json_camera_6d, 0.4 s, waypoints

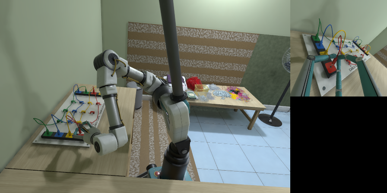R -352 172 959, -63 -10 77, 76 -28 59, 3, tips 0 -15 198, 2 0 198, -6 4 199. Base. Camera 732, 8 -87 -49
{"arm": {"position": [-0.352, 0.172, 0.959], "rotation": [-0.156, -0.955, -0.252, 0.757, -0.280, 0.590], "gripper": 0.003, "thumb": [0.000, -0.015, 0.198], "index": [0.002, 0.000, 0.198], "middle": [-0.006, 0.004, 0.199]}, "base": [0.000, 0.000, 0.000]}

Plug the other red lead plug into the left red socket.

{"arm": {"position": [-0.352, 0.185, 0.966], "rotation": [-0.156, -0.955, -0.253, 0.757, -0.280, 0.590], "gripper": 0.005, "thumb": [0.000, -0.006, 0.195], "index": [-0.010, -0.006, 0.193], "middle": [0.008, -0.005, 0.193]}, "base": [0.000, 0.000, 0.000]}
